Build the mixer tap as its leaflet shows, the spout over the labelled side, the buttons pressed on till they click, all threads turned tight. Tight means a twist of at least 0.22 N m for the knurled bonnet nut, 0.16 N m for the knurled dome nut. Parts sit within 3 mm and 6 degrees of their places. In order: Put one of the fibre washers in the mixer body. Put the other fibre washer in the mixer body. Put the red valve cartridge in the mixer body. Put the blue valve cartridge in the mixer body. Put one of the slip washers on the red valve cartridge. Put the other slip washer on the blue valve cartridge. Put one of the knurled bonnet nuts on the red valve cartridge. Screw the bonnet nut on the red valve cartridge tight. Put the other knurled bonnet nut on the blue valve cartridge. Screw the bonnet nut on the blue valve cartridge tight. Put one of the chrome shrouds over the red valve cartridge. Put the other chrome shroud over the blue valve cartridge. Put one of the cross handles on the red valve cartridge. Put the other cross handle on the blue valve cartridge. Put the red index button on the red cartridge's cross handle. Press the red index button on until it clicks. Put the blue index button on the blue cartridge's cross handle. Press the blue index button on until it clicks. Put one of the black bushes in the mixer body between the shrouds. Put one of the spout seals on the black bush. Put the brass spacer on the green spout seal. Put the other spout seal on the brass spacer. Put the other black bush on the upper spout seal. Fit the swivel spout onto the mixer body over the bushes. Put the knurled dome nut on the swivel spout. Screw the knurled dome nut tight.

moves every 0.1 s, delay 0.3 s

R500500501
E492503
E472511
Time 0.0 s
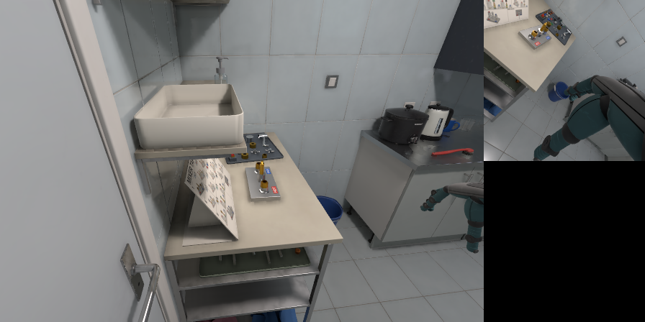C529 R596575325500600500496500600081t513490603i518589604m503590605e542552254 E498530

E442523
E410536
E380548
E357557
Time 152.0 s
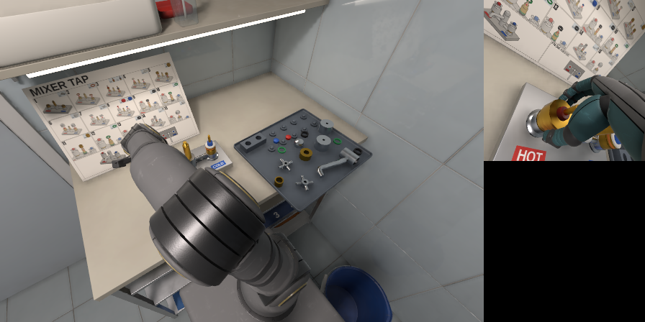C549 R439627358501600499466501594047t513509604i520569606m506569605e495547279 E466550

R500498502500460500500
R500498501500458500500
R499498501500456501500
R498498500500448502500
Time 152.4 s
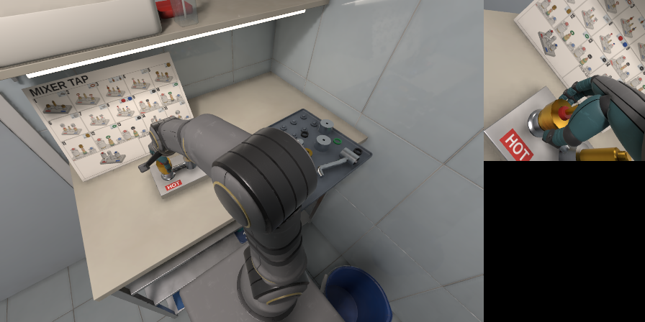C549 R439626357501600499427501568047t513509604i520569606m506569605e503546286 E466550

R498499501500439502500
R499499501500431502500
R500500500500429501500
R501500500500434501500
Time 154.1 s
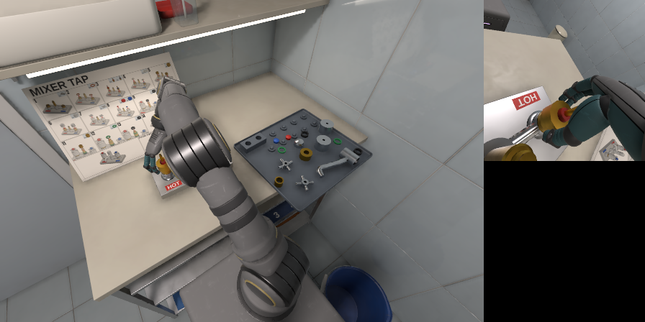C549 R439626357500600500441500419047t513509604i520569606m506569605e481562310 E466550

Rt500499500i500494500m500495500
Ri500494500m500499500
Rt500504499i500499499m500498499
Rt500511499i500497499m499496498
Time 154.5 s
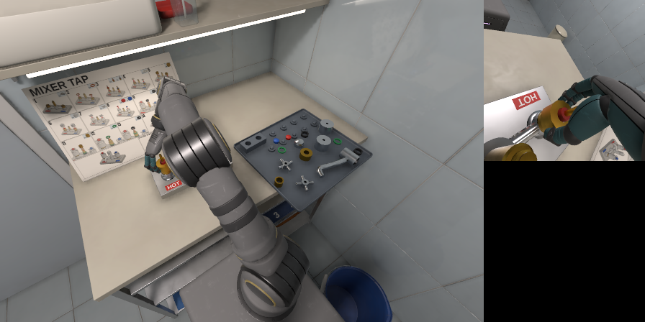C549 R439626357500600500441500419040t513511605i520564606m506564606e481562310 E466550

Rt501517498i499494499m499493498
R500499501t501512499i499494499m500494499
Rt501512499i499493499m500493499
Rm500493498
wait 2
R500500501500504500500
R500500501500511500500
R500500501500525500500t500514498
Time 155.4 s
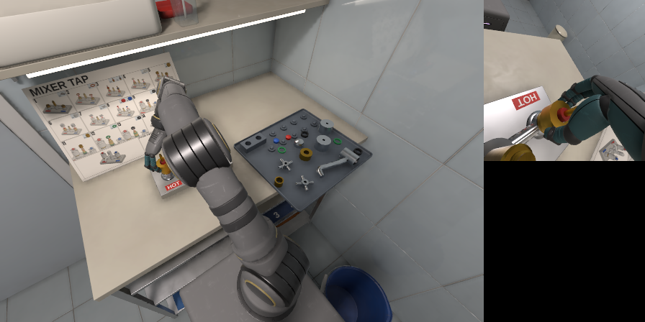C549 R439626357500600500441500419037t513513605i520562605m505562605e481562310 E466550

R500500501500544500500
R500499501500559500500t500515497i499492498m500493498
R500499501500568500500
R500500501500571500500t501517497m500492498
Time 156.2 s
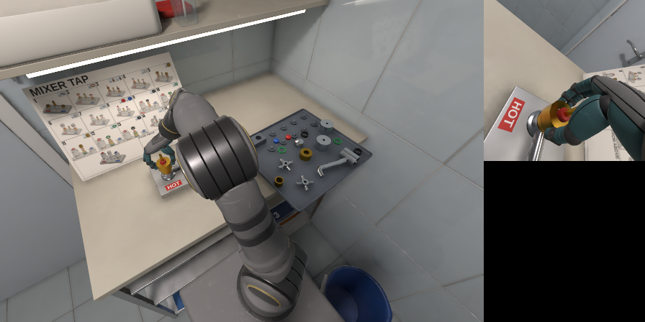C549 R438626357501600500400501498036t512513604i520561605m506562605e495549293 E466550

R501500502501541500500
R500500501501539500500
R500500501501538500500e497500491
R501500502501539500500
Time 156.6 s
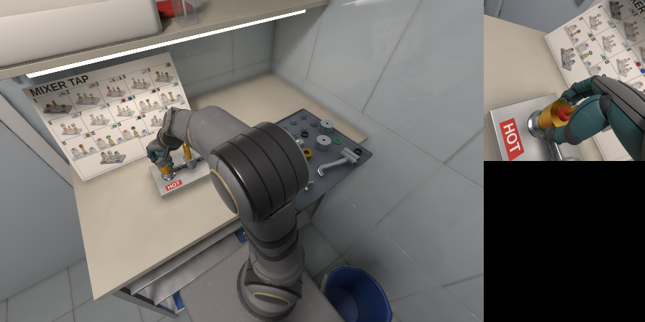C549 R439626357501600499419501559036t512514604i520563605m506563605e504546287 E466550

R501499502501540500500
R502499503501549499500
R502499503501559499500e445516470
R502499502501568498500
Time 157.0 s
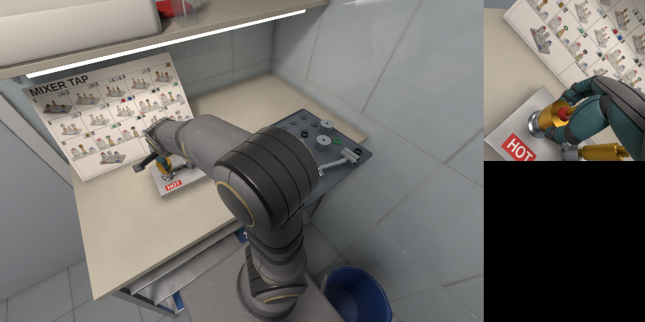C549 R439626357500600499451501587036t512514604i520563605m506563605e502546284 E466550

R502499502501572499500
R502499501501573499500
R502499500501572499500
R501500500500566499500
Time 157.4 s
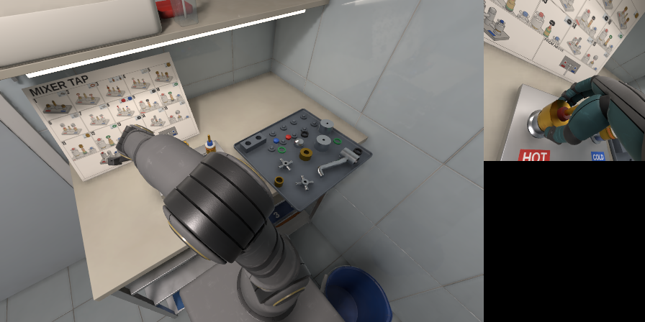C549 R439626358499600499516501599036t513514605i520562605m506562605e483552276 E466550

R501500500500558499500
R501500500499549499500
R501500500499540499500
R501500500499528500500
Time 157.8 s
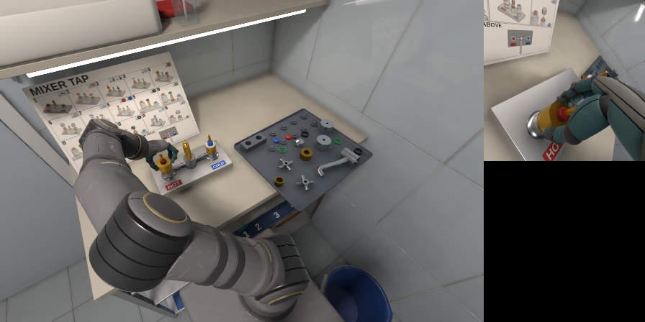C549 R439626358499600500581500558036t513513605i520562605m506562605e465566280 E466550

Rt501513498i499494499m499494498
Rt501512498
hold
R501499500
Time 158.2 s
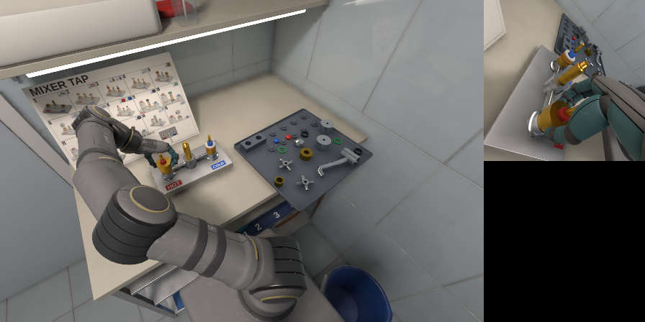C550 R442629356500600500598500519036t513513605i520562605m506562605e464576285 E466550

hold
Rt501508499i500497499m500497499
Rt500501500i500499500m500499500
Rt500499500i500501500m500501500
Rt500498500i500501500m500501500
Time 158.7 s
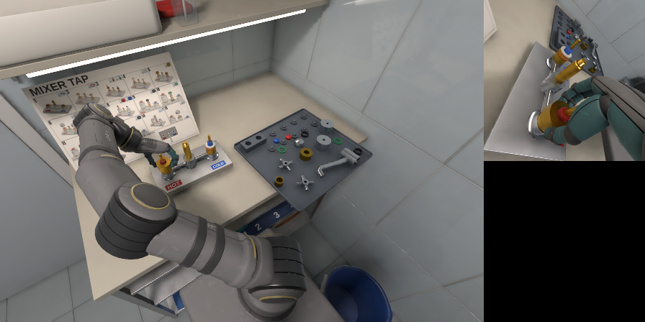C549 R439626357500600500599500516039t513511605i520563605m505563605e460573288 E466550

Rt500498500i500502500m500502500
Rt500498500i500503500m500503500
Rt500496500i500504500m500504500
Rt500499500i500504500m500505500
Ri500503500
Rt500501500i500502500
R501500501500497500500
R501500501500490500500t500501500
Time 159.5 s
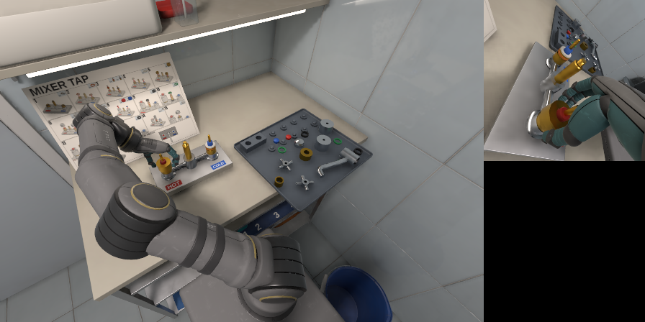C549 R439626357500600500599500516047t513508605i520567605m505568605e460573288 E466550

R501500501500477500500
R501499501500459500500
R500499501500442500500
R500499501500432500500
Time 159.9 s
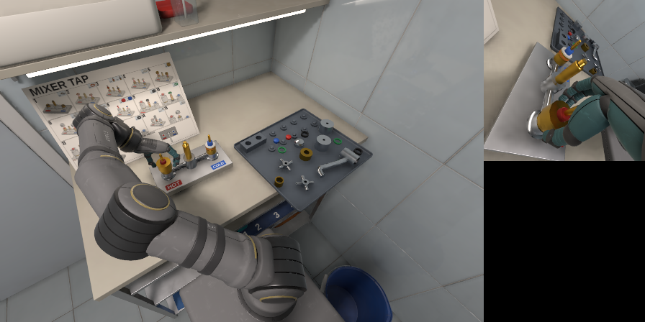C549 R439626358500600500598500522047t513509605i520569605m505569605e461571285 E466550

R500500500501428500500
R500500500501427500500
R499501500500427500500
R499501500500427500500
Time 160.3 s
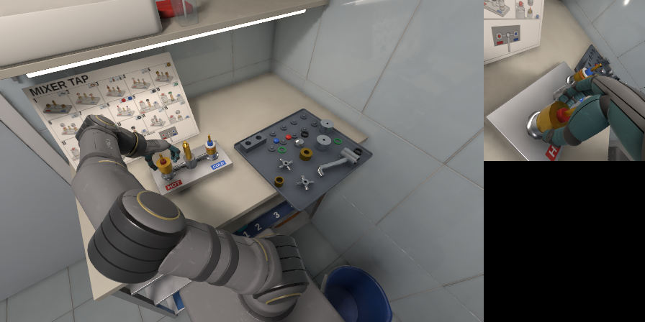C549 R439626358500600499566501575047t513509605i520569605m505569605e474558276 E466550

R498502500500432500500
R499500500500442501500
R499499500500452501500
R500498501500459501500
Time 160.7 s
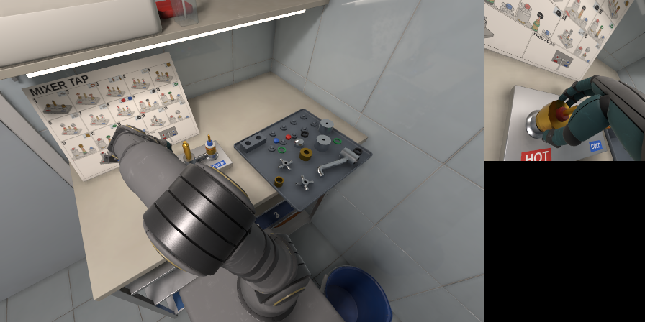C549 R439626358501600499489501599047t513509605i520569605m505569605e496547281 E466550

R501498501501461500500
R500498502501460500500
R500498501501459501500
R499499501500458501500
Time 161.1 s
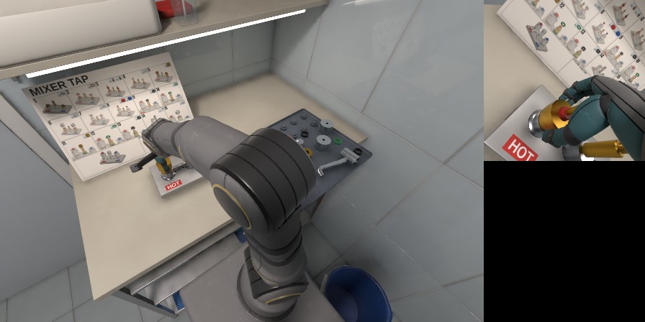C549 R439627357501600499438501578047t513509605i520569605m505569605e504546286 E466550

R498499500500450501500
R498499500500439501500
R498499500500431502500
R499500500500428502500
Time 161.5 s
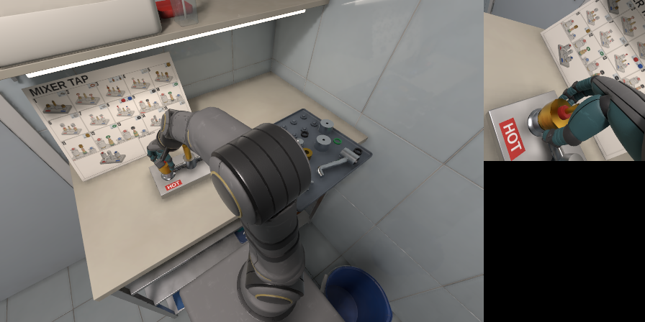C549 R439626357501600500410501543047t513509605i520569605m505569605e500547290 E466550

R501500500499434501500
R502501500499442501500
R502500500499452500500
R502500500499461500500
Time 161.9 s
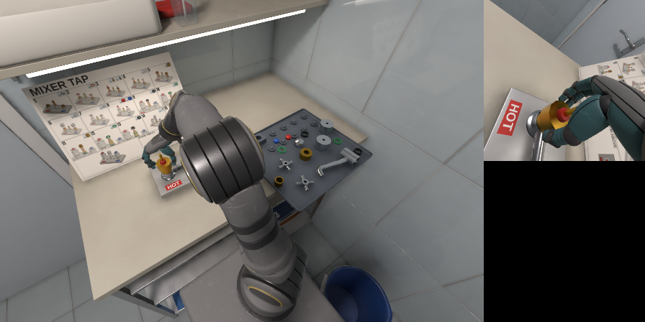C549 R438626357500600501405501469047t513509605i520569605m505569605e488554301 E466550

R501500500499474500500
hold
R500500500500495500500
hold
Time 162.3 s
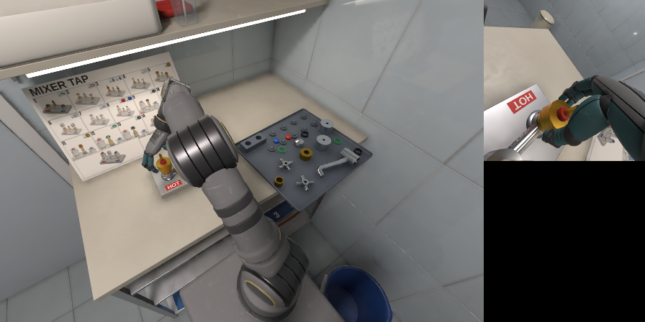C549 R439626357500600500435500424047t513509605i520569605m505569605e482561310 E466550

hold
R501499500t500502500i500498500m500498500
Rt500505500i500495500m500495500
hold
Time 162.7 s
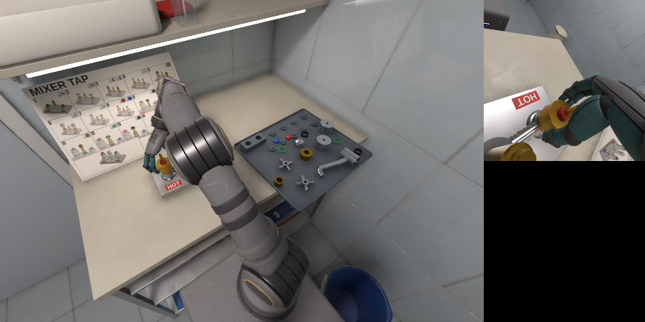C549 R439626357500600500441500419047t513509605i520569605m505569605e482562311 E466550

Rt500505500i500495500m500495500
Rt500499500i500495500m500495500
Ri500495500m500497500
Rt500505499i500498500m500498499
Rt500514498i499497499m500496498
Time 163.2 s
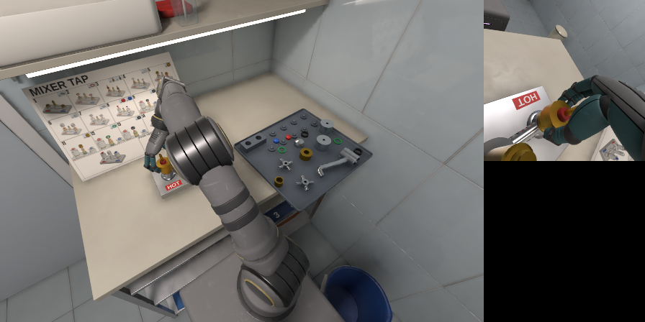C549 R439626357500600500441500419039t513512605i520563605m505564606e482561310 E466550

Rt501519497i499494499m500493498
hold
Rt501517497i499492499m500491498
hold
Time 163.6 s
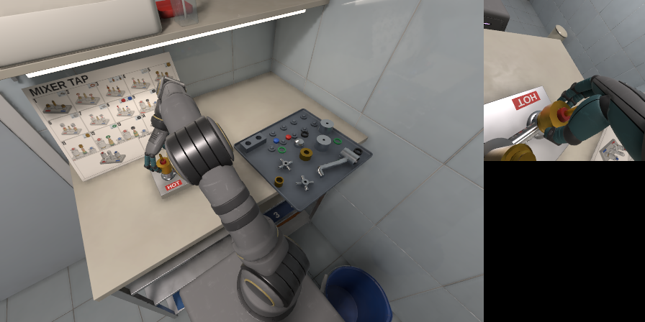C549 R439626357500600500441500419036t513514604i520563605m505563605e482561310 E466550

R500500500500501500500
R500500500500507500500e499497495
R500500500500516500500
R499500501500535500500
R499500501500552500500
R500500501500565500500
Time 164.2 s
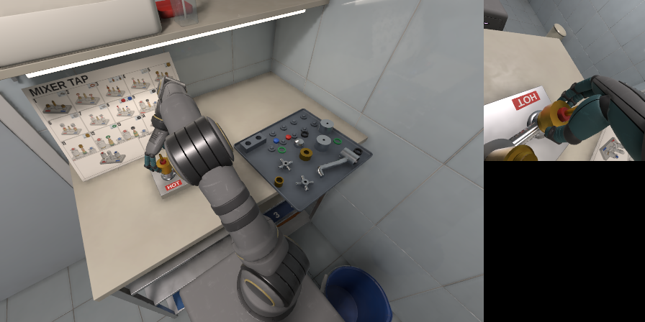C549 R439626357500600500436500423036t513514605i520562605m505563605e482561309 E466550

R500500501500571500500
R500500501500573500500
R501500501500572500500
R501500502501563500500
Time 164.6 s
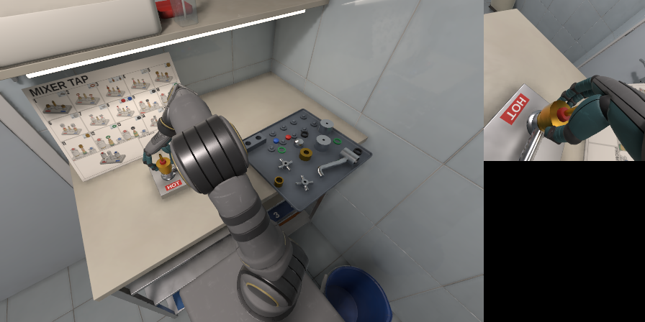C549 R438626357501600500403501478036t513514605i520562605m505563605e490552298 E466550

R501500502501552501500
R501500502501543501500
R501500502501539501500
R501500502501538500500
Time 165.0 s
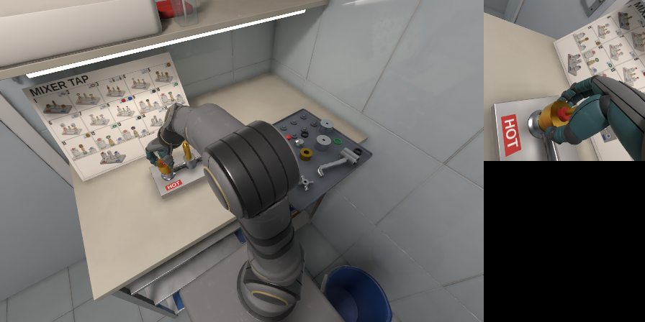C549 R439626357501600499413501550036t512515604i520563605m505564605e502546288 E466550

R500500501501539500500e492501490
R501500502501539499500
R501500502501545499500
R502500503501555499500t503516497i499491498
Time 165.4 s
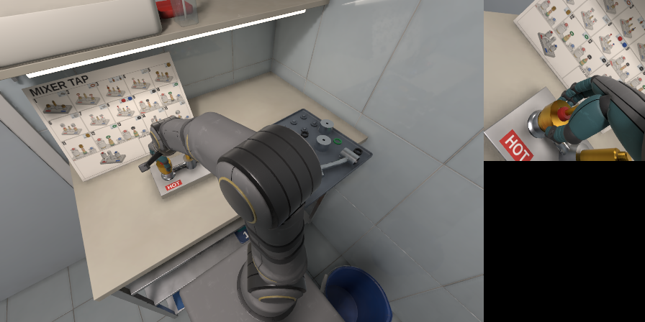C549 R439626357499600499443501582036t513515604i520563605m505564605e504545286 E466550

R502499502501565499500
R502499502501571499500
R502499501501573498500
R501500501500573499500
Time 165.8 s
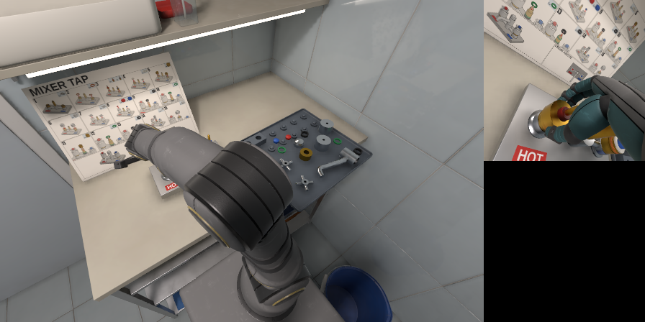C549 R439626358499600499497501600036t514515605i521562605m505563605e492548279 E466550

R501500500500569499500
R501500500500561499500
R501500500500552499500
R501500500500544499500
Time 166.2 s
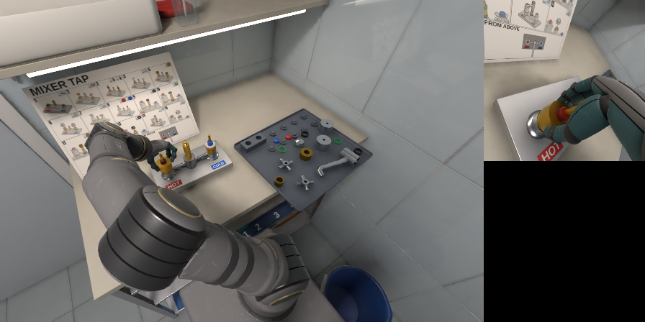C549 R439626358499600500572501570036t514514605i521562605m505563605e470561277 E466550

R501500500499533500500
R501500500499520500500
hold
hold
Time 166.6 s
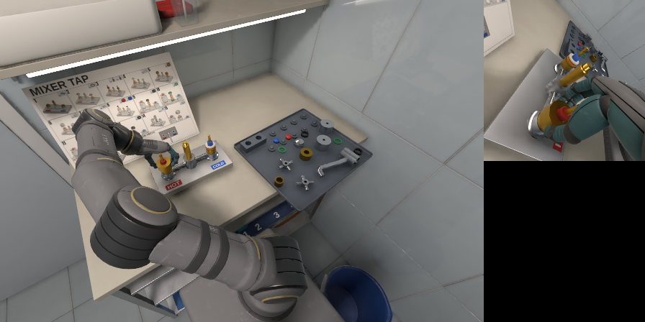C549 R439626357500600500597500523036t514514605i521562605m505563605e461571286 E466550

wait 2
Rt500510498i499496499m500496499
Rt500501500i500499500m500499500
Rt500499500i500501500m500501500
Rt500499500i500502500m500502500
Rt500498500i500502500m500502500
Rt500498500i500503500m500503500
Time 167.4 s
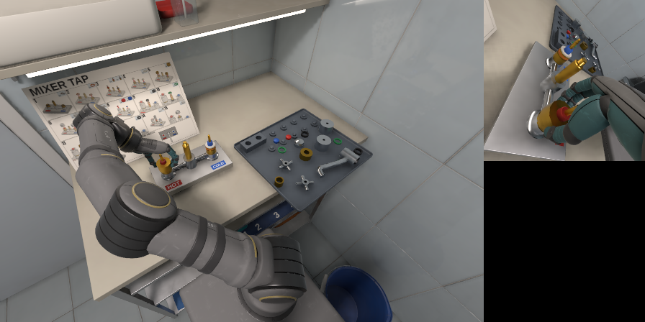C549 R439626357500600500599500516040t514512605i521564605m505565605e460573288 E466550

Rt500496500i500505500m500505500
Rt499498500i499504500m500504500
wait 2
R501499501500497500500
R501499501500489500500
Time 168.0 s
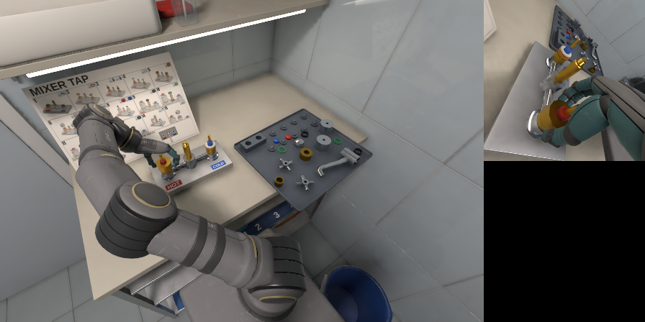C549 R439626357500600500599500516047t513509605i520568605m505569605e460573288 E466550

R501499501500475500500
R501499501500456500500t500501500e518475468
R500499501500441500500
R500499501500432500500
R500500501500428500500
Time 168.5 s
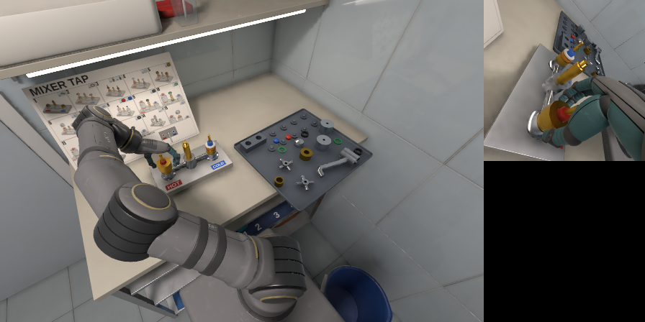C549 R439626358500600500595500531047t513509605i520569605m505569605e463569283 E466550

R500501501500427500500
R499501500500427500500
R499502500500427501500
R499502499500432501500
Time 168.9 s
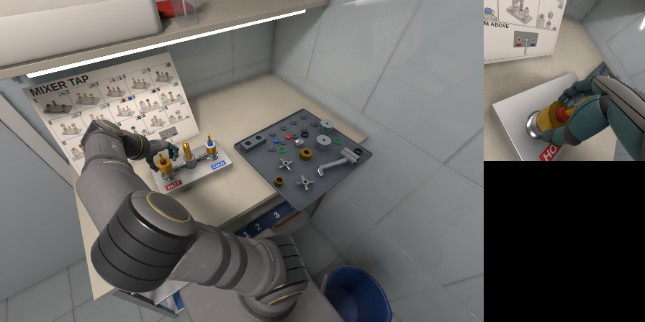C549 R439626358500600499547500588047t513510605i520569605m505569605e479555275 E466550

R499500500500443501500
R499498500501453501500
R500498501501459501500
R500498502501461501500
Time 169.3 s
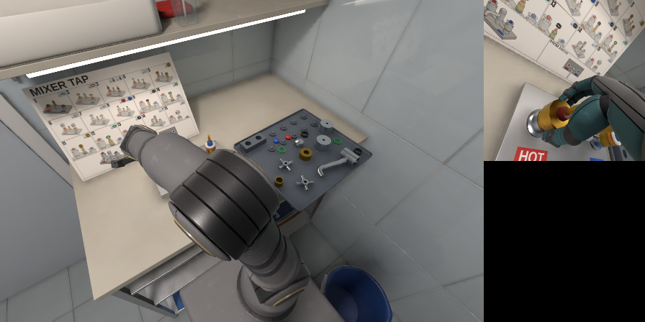C549 R439627358501600499469501595047t513510605i520569605m505569605e500546284 E466550

R500499502501460500500
R499499501500460500500
R499499500500457501500
R499498500500449501500
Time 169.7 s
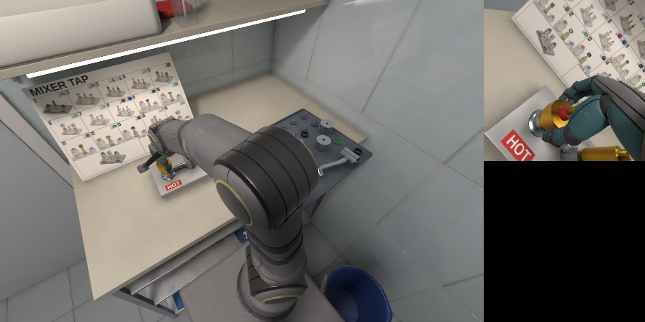C549 R439627357501600499429501570047t513510605i520569605m505569605e503546287 E466550

R499498501500438501500
R499499501500431501500
R499500501500429502500
R501501500499435501500
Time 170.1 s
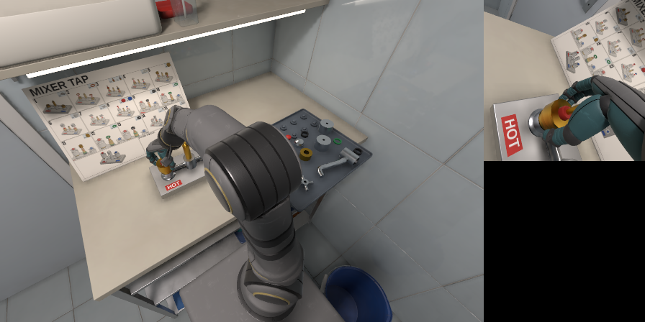C549 R439627357502600500403502526047t513510605i520569605m505569605e496548292 E466550

R501500499499443501500
R502500499499453500500
R501500499499462500500
R501500500499475500500
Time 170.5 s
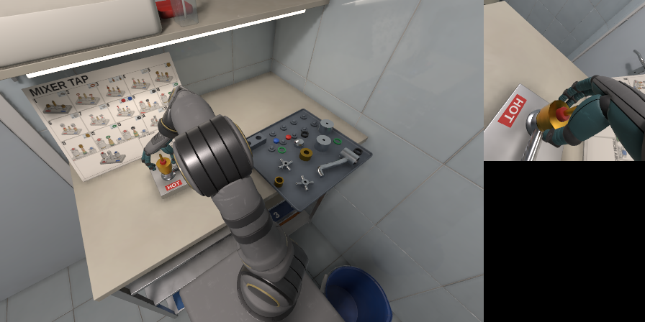C549 R438626357500600501413501451047t513510605i520569605m505569605e485556305 E466550

R501500500
hold
hold
hold
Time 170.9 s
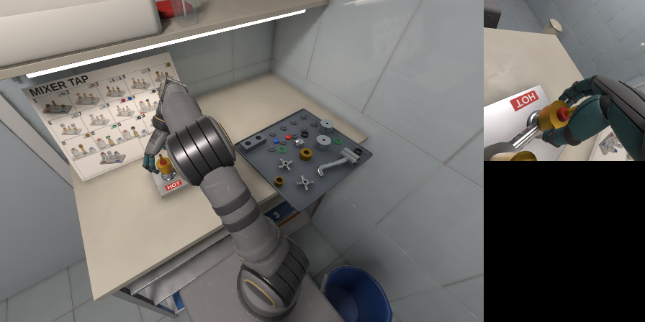C549 R439626357500600500440500420047t513510605i520569605m505569605e482561310 E466550

Rt500503500i500497500m500497500
Rt500505500i500495500m500495500
Ri500495500m500495500
Rt499499500i500495500m500495500
Ri500495500m500495500
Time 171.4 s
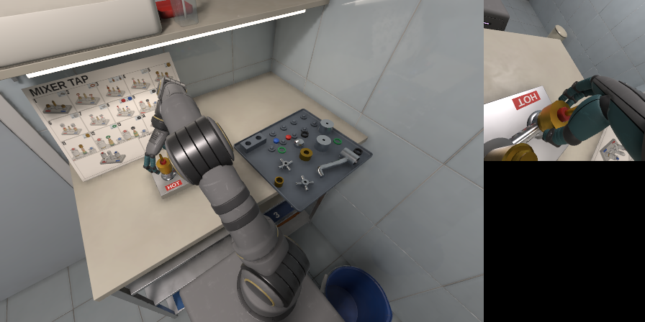C549 R439626357500600500441500419043t513511605i520566605m505567605e482562311 E466550

Ri500500501m500495500
Rt500507499i500498500m500498499
Rt501518497i499493498m500493497
Rt501521496i499491498m500492497
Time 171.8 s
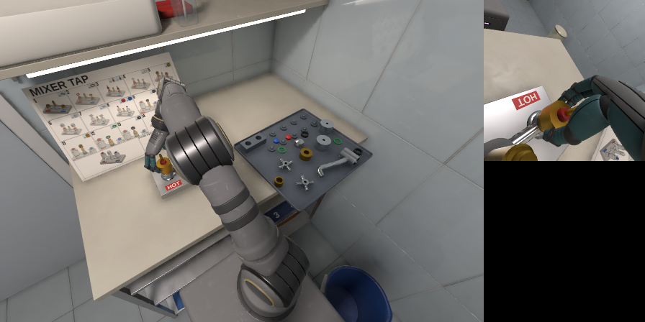C549 R439626357500600500441500419038t513512605i520563606m505562606e482561311 E466550

Rm500491497
Rt502520496i499490498m500489497
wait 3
R501499500500501500500
R501499500500507500500
R500499500500518500500e504491489
R500499501500536500500
R500499501500554500500
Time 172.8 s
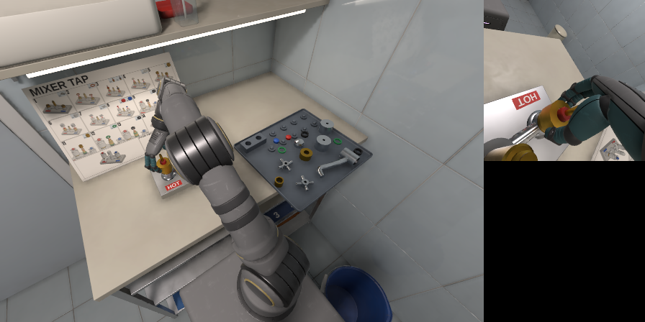C549 R439627357500600500440500420036t512513604i520562605m506562605e482561310 E466550

R500499501500566500500
R501499501500571500500
R501499501500572500500t502523495i498489498m499489497
R502500501500571500500t503526494i498488497m499488496
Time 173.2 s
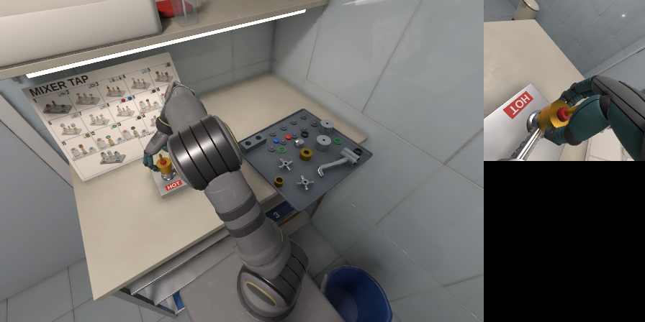C549 R438627357500600500408500460036t513513604i520561605m506561605e488554302 E466550

R502500501501562500500t503528493i498487497m499486496
R501500501501551500500m500486495
R501500501501543501500i499485497
R500500501501539501500
